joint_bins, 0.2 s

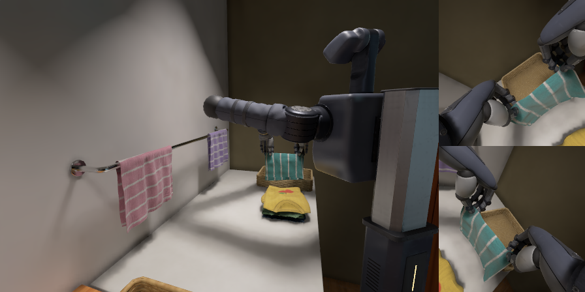R joints 104 28 -105 130 58 -88 115, 442 -55 228, 3 5 -100, 99 -16 2, 0, tips 17 46 121, 22 58 126, 4 54 124, -12 51 122, -27 53 109. L joints 106 43 -110 114 73 -44 45, 517 76 227, -2 -5 -100, -80 60 -1, 0, tips 18 -43 123, 22 -58 126, 4 -56 126, -12 -51 122, -28 -53 109. Torso joints 707. Base. Camera -550 669 492, 95 -27 -18, -28 -96 -3

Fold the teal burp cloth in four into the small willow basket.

127 121 130 122 128 130 125 0 128 128 128 128 128 128 128 128 128 128 128 128 128 128 128 129 138 127 134 125 126 131 0 128 128 128 128 128 128 128 128 128 128 128 128 128 128 128 128 128 128 121
